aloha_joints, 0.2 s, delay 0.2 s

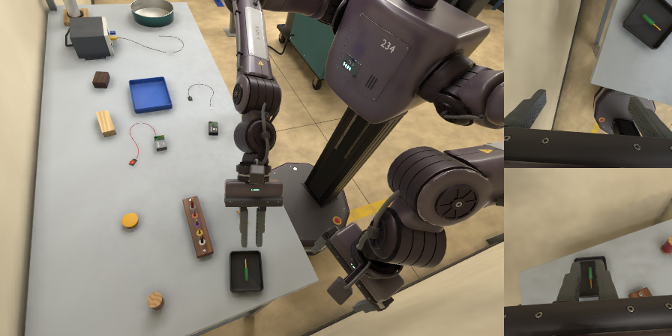R joints 101 4 -110 76 -25 2 109, 596 216 126, 36 68 -64, 88 -47 0, 19. L joints -36 134 29 98 -69 32 128, 493 359 141, 0 0 -100, 0 -100 0, 110. Torso joints 680. Camera 750 334 637, -40 -43 -81, -84 53 13
[-0.628, 2.336, 0.502, 1.704, -1.200, 0.551, 2.237, 1.00, 1.768, 0.066, -1.922, 1.329, -0.432, 0.036, 1.895, 0.17, 0.680]

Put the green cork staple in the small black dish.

done
